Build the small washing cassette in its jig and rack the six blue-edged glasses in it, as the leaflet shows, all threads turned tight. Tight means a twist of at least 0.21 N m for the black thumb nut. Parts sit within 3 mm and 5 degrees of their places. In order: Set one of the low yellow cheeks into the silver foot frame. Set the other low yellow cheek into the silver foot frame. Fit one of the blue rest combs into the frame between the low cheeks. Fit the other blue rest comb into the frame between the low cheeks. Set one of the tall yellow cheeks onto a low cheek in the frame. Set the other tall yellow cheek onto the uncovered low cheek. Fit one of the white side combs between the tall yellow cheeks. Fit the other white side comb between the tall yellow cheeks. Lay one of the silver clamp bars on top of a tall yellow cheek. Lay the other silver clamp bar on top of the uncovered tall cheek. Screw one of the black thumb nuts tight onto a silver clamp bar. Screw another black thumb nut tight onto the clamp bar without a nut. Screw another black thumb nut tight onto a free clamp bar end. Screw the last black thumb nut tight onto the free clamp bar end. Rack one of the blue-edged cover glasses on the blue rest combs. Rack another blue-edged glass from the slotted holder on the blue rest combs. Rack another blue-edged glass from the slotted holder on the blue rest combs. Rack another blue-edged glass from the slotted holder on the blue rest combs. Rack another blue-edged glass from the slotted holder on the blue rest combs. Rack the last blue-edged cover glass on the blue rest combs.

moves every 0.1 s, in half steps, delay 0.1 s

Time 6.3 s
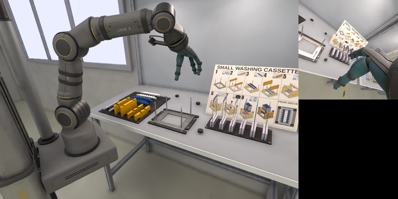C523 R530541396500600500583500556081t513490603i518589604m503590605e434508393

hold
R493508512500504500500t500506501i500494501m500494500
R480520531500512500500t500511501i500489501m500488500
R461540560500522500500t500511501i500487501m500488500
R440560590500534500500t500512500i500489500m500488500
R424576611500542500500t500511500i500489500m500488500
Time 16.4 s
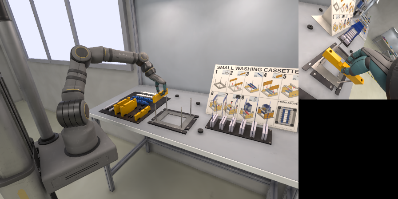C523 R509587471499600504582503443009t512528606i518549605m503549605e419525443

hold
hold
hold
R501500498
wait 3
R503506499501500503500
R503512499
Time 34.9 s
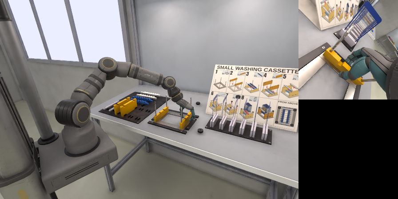C523 R541616449497600507584506446035t513515605i518563605m504563605e446541447

R501464498
R501428498
R500390500
R493362510500494500500
R480350526500484500500e465438470
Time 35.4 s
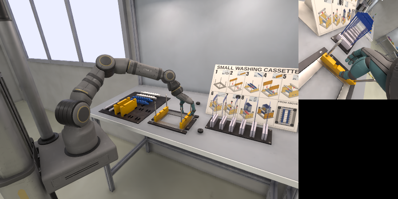C523 R541605449497600507584506446034t513516605i518563605m504563605e444538446

R458368554498470499500e450436470
R431404586498454499500
R411446612499440497500
R400480627499432497500
R395498634499428497500
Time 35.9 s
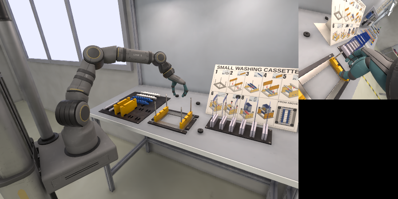C523 R530585462497600505595505468034t513516605i518563605m504563605e434526441

R394508635499426497500e446472479
R392512636499426497500e458476480
R392514636499426497500e468482482
R392514636499426497500e475490492
R394512637499428497500e477500503
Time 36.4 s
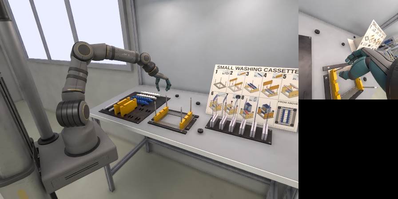C523 R510587488497600502599503516034t513516605i518563605m504563605e423521438

R394512635499428497500e475512518
R394512637501428498500e473524528
R392514635501426498500e474534537
R392514636501426498500e475542544
R402532623501432498500e477552549
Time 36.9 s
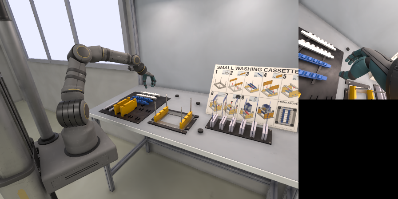C523 R490589515498600500580501560034t513516605i518563605m504563605e419523441

R419564603501444498500e482560553
R443592571501460498500e483564549
R470606539e492556540
R488594517e496544529
R499570502e498530519
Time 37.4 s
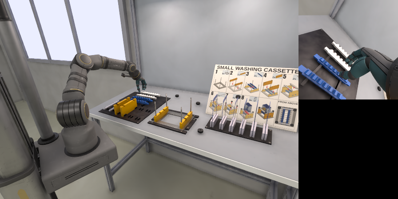C523 R476603532500600499557500582034t513516605i518563605m504563605e415534451

R501546498e497520512
R501524498e494514508
R501512498e495510507
Re497506503
hold
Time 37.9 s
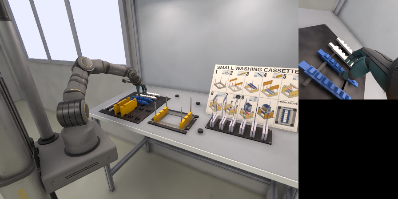C523 R476611532500600500557500582034t513516605i518563605m504563605e414539453

hold
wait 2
R501518498
R502536496
R502546496
R502542496e502518510
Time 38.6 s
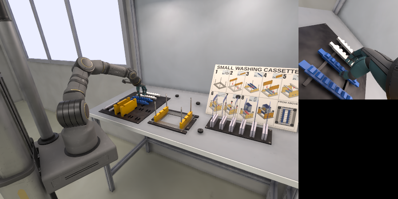C523 R476613532500600500557500582034t513516605i518563605m504563605e414540454

R503526499e499514508
R501514498e498510506
hold
hold
hold
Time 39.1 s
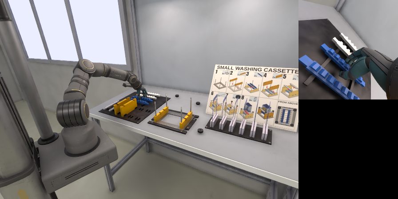C523 R476618532500600500557500582034t513516605i518563605m504563605e414542455

hold
Rt501514500i500490500m500489500
Rt501515500
Ri500490500m500491500
Rt501507499
Rt501510498i500495499m500495499
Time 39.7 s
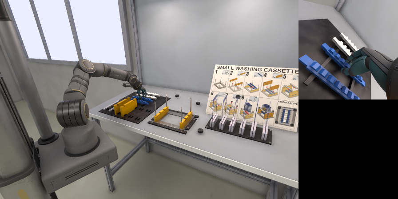C523 R476618532500600500557500582014t514527605i518554606m503554606e414542455

Rt501515496i499493498m500493498
Rt501519494i499491498m500491498
Rt500520493i499490497m500490497
Ri500488496m501489496
Rt499520493i500486495m501488494
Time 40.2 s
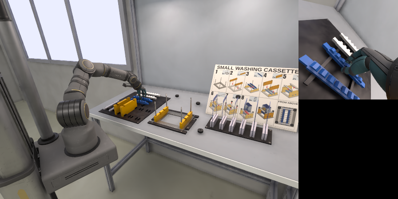C523 R476618532500600500557500582012t514529606i517553606m503552607e414542455

hold
hold
R500482500
R500466500
R502446501
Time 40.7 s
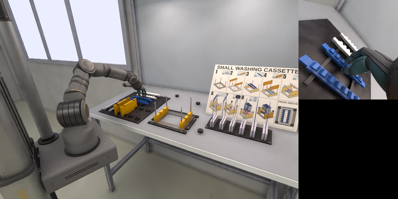C523 R476618532500600500557500582012t513527606i518552606m504551606e414542455

R503440499
R503446499
R501458498
R501474498
hold
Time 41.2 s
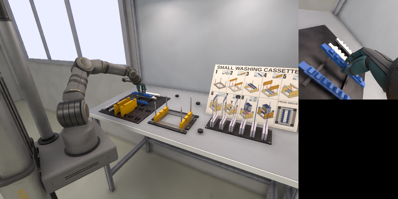C523 R476609532500600500557500582012t513527606i518551606m504551606e413539453

hold
hold
hold
R503476497
R506448492
R515412474500498500500
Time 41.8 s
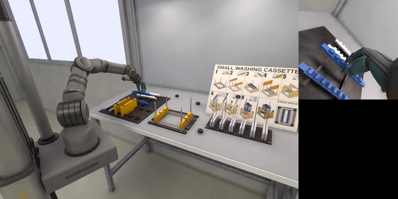C523 R476607532500600500557500582012t513527606i518551606m504551606e413538453

R529392452
R551402417499498502500
R568426386
R582454363497500503500
R588476355
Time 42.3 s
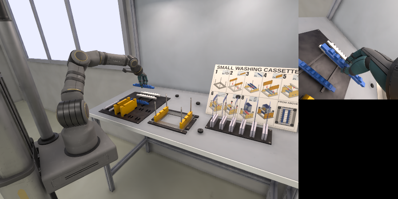C523 R482590522500600500556500583012t513527606i518551606m504551606e414528446

R590486351497498503500
R590492349
R590492349497498503500
R589492349
R589492349e554478456
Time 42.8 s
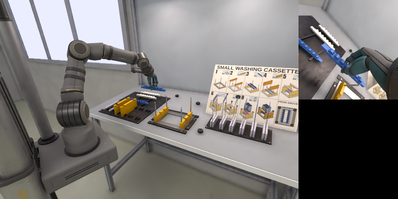C523 R499587494498600498555502583012t513527606i518551606m504551606e422518435

R590494349497498501500e556484461
R590506351497498501500e561494469
R584524360497498503500e562510492
R564566390e559528519
R542602427e553548544
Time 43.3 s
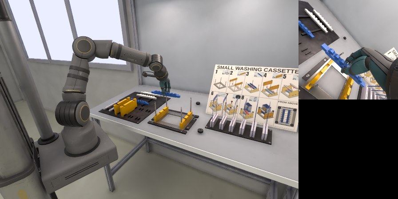C523 R516587465497600497554504584012t513527606i518551606m504551606e432516428

R523620462e541558561
R510614482e532558557
R505586493e521546544
R502560496e513534531
R501534498e506524522
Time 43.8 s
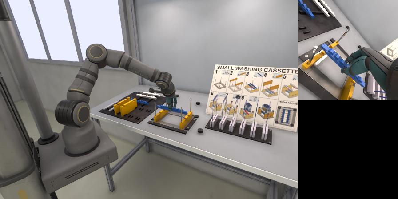C523 R521606456496600496554506584012t513527606i518551606m504551606e441525437

Re501518518
R501508498
hold
hold
hold
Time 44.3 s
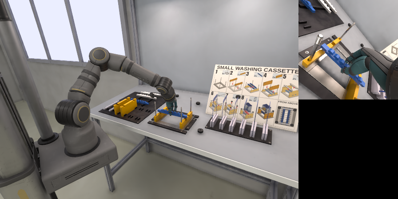C523 R521611455496600496554505584012t513527606i518551606m504551606e441529440

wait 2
R500502500500502500500
R500506500497502501500
R500510500
R500512500
R500514500
R501516498
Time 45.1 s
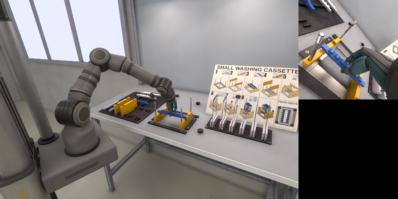C523 R521612455496600495555507583012t513527606i518551606m504551606e441529441

R501516498
R501514498
R500510500
hold
hold
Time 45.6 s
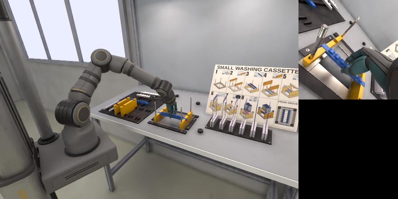C523 R521615455496600495555507583012t513527606i518551606m504551606e442531442

hold
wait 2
Rt498503499i499500500m500500499
Rt500501500i500499500m500499500
Rt500499500i500501500m500501500
R501496498t500499500i500501500m500501500
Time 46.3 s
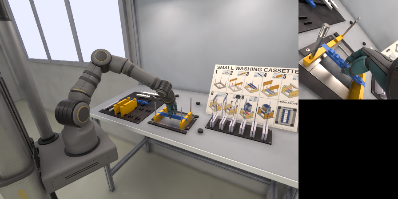C523 R521615456496600495555507583014t513526606i518552606m503552606e442531442

R501476498t500499500i500502500m500502500
R500448500t500498500i500503500m500503500
R495406507t500492499i500508500m500507500
R486378518t500490498i500511499m500511499
R463378547t500493498i500507499m500507499
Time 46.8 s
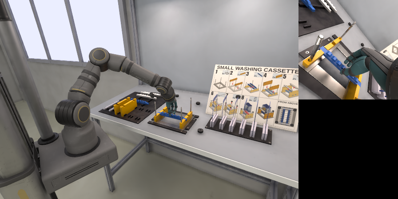C523 R521609456496600495555507583022t513522606i518556606m503556606e440528441

R438402580503502499500t500497499i500502500m500503500
R414446609
R401484625503502497500
R393510633
R391520634503500497500
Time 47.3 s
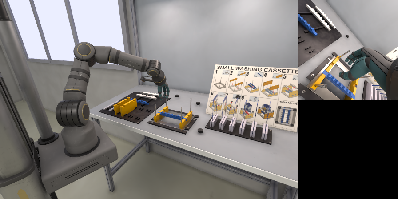C523 R510593471497600496556505583035t513516604i518562606m503563605e425522439

R390526636
R390526636505500498500
R390528636
R392526636
R392526635503500497500
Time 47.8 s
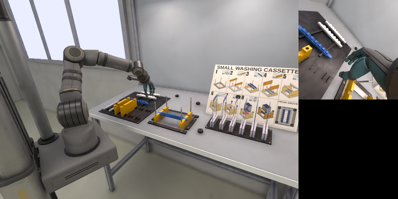C523 R489597497498600498556503583035t513516604i518562606m503563605e410525443

R398528626503500497500
R419544598
R443558567
R472558536
R488546517502500501500
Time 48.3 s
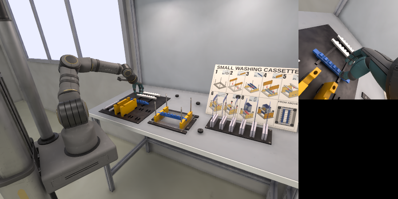C523 R471604519500600499556501583035t513516604i518562606m503563605e400535449

R498530506
R500518500
hold
hold
hold
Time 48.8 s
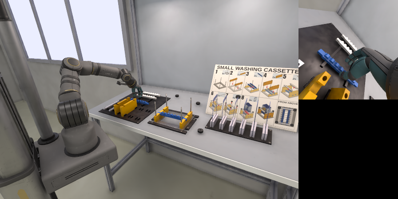C523 R469611522500600500556500583035t513516604i518562606m503563605e401538450

hold
R501518498
R501534498
R502544496
R503540497
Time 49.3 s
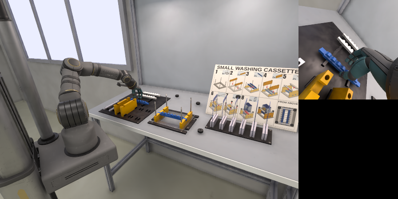C523 R469614521500600500556500583035t513516604i518562606m503563605e401538451

R503528497
hold
hold
hold
hold
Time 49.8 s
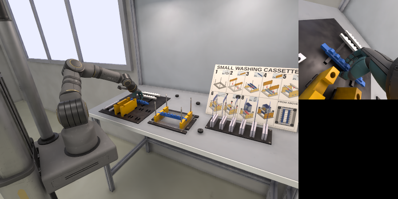C523 R469618521500600500556500583035t513516604i518562606m503563605e402540452

Rt501507500i500494500m500494500
Rt501516500i500489500m500488500
hold
hold
Rt501508499i499496499m500496499
Rt501513497i499494498m500495498
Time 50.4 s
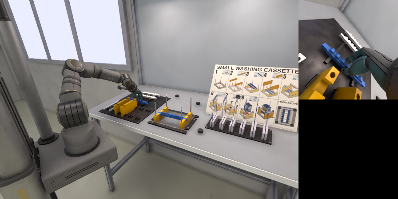C523 R469618521500600500556500583014t514527605i518554606m503553606e402540452

Rt501517495i499492497m500493497
Rt501520493i499490496m501492496
Rt501522492i499488496m501490495
Rt500523492i500486496m501489495
hold
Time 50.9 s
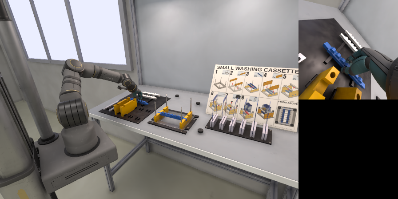C523 R469618521500600500556500583012t514529605i517553605m504552605e402540452

hold
hold
R500484500
R500466500
R502448501
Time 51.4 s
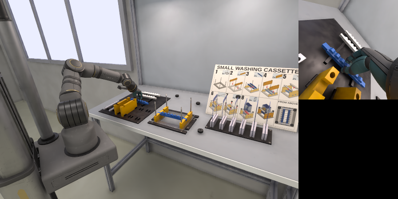C523 R469618521500600500556500583012t514529606i518553606m504552605e402540452

R501440498
R503446499
R503458499
hold
R503486499
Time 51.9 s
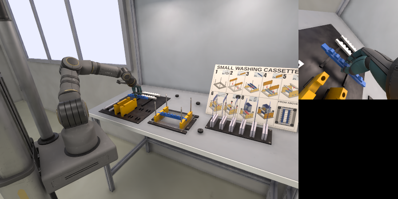C523 R469608521500600500556500583012t513528606i518552606m504552605e400537450

hold
hold
hold
hold
R503474497
R508446492
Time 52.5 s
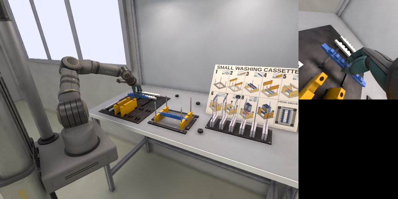C523 R469607521500600500556500583012t513528606i518552606m504552605e400537450

R525408476
R547390455
R578400425499500502500
R602428398498500504500
R620458382498498506500e567458476
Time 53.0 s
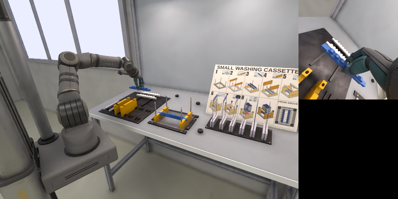C523 R477591514500600500556500583012t513528606i518552606m504552605e402531446

R628476374
R631486371498498506500
R632490369
R632490369498498504500
R632492369498498504500
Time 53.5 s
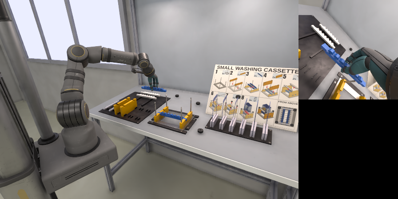C523 R501587490496600498555503583012t513528606i518552606m504552605e417524442

R631498371497498503500
R627514376497500503500
R602556400497500503500
R573598427
R541620459
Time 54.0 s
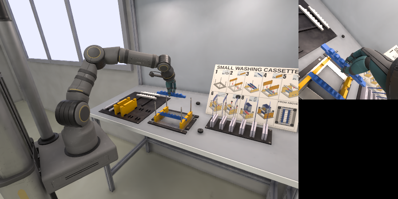C523 R524590468494600496554506584012t513528606i518552606m504552605e437526440

R520620478
R508594491
R502564496e514530517
R499536497e506524518
R498518499e499520517
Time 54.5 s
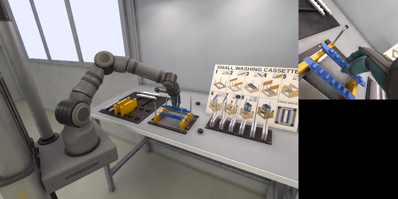C523 R527609464494600496554507584012t513528606i518552606m504552605e445533442

R500508500e500512511
Re499508506
hold
hold
R500498500502500501500
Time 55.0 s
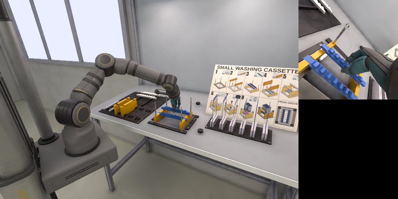C523 R527611464494600496554507584012t513528606i518552606m504552605e445536444

hold
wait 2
R500504500
R500508500497502501500
R500510500
R500512500
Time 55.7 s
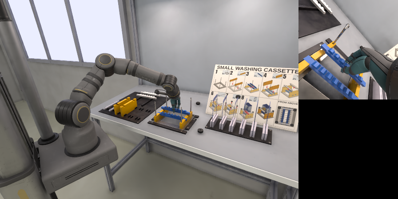C523 R527611464493600497554507584012t513528606i518552606m504552605e445536444

R501514498
R499516497
R501516498
R501512498
R501508498
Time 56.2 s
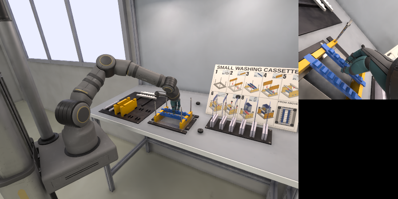C523 R527614464493600496555508583012t513528606i518552606m504552605e446537445

hold
hold
R500500500
hold
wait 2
Rt498503499i499499500m500499500
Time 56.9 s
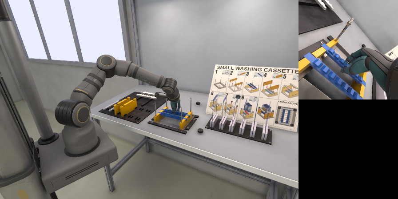C523 R527615464493600496555508583012t513528606i518552606m504552605e446538445

Rt499501500i500499500
Rt500499500i501500500m500501500
Ri500501500
Rt500499499i500502499m500502499
Ri500503500m500502500
Rt500494499i500505500m500505500
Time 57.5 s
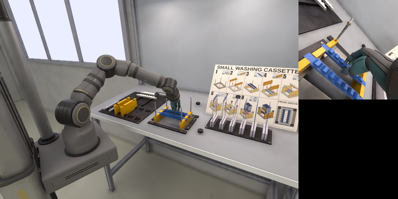C523 R527615464493600496555508583017t513526606i518555606m504555605e446538445

Rt500490499i500509500m500510500
Rt500492499i499506499m500508500
Ri499502499m500503499
Rt500499500m500498500
hold
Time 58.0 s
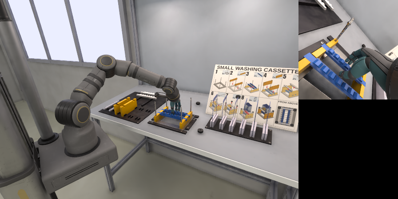C523 R527615464493600496555508583033t513517605i518562605m504563605e446538445

Rt500501500
hold
R501496498
R501474498
R497444501
R481404509500510500500
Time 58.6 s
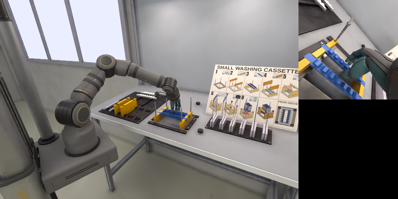C523 R527614464493600496555508583031t513517605i518561605m504561605e446538445

R457378519500524500500
R420390535501546498500
R386420549499564497500
R361460560499576497500e307494520
R351486565497582497500e297538526
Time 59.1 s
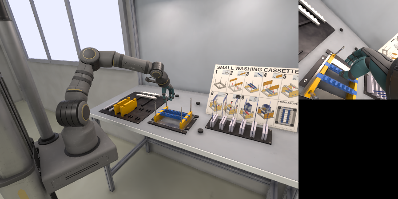C523 R515595470493600497573507568031t513517605i518561605m504561605e429528445

R349498568498584495500e298580529
R349502568499586493500e310614521
R348502570499586493500e335616504
R346504569499586493500e368594483
R347506567499586493500e405562473
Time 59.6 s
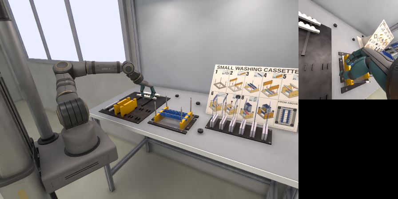C523 R486595483495600499598505519031t513517605i518561605m504561605e392541449

R350508566499588493500e437534473
R352508567499588493500e468510482
R356508567499586493500e493498495
R371512558500576496500e508498506
R395516547500562496500e517500512
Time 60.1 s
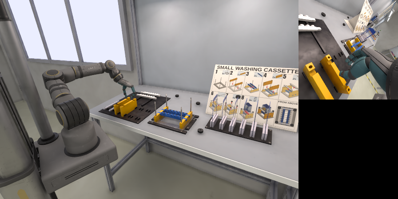C523 R457597496499600500593501464031t513517605i518561605m504561605e379549445

R431524529501542498500e516504513
R464526517
R486524507
R497516501
hold
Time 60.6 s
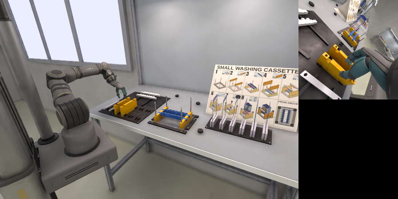C523 R445601501500600500583500444031t513517605i518561605m504561605e381550447

R503504499
hold
hold
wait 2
R503518499
R504534500e501506503
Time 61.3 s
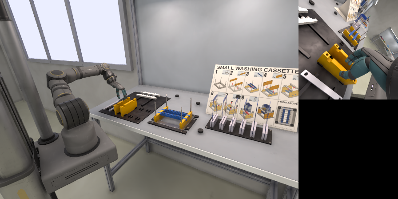C523 R445602502500600500582500443031t513517605i518561605m504561605e381550447

R504544500500498500500e503502503
R503540499e504498502
R503528499e504496502
hold
hold
